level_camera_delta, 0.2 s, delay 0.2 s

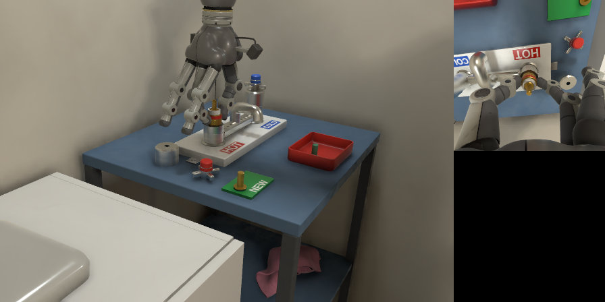R -14 282 886, 0 100 0, -65 0 -76, 26, tips 0 -26 175, 30 107 170, 0 23 178, -30 106 171. Base. Camera 369, 2 38 92, 100 -4 0

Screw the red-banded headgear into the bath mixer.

R500500501500595500485t500508497i500491505m500486495r500493504 B500500500
